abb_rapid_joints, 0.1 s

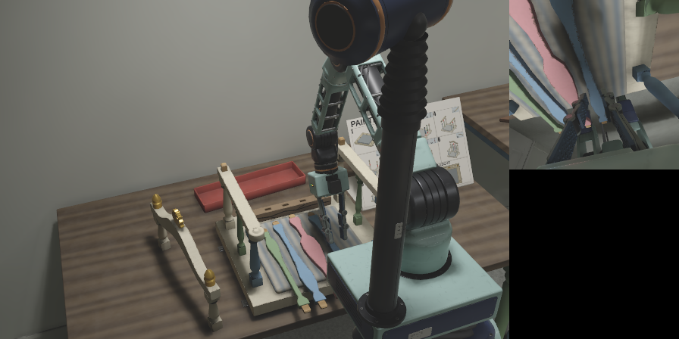R joints 0 53 -1 104 0 45 0, 398 -5 86, -38 -1 -93, -1 -100 1, 29. Torso joints 427. Base. Camera -749 570 1169, 79 -24 -56, -32 -95 -5
MoveAbsJ [-0.1,53.1,-0.7,104.4,0.1,44.7,-0.1], vmax, fine, tool0;
g_MoveTo 28.7;
Set_torso [427.4];
Set_base [0.0,0.0,0.0];

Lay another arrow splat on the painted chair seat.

MoveAbsJ [0.0,47.4,-1.3,109.7,-0.3,35.9,-0.2], vmax, fine, tool0;
Set_base [0.0,-0.1,0.0];
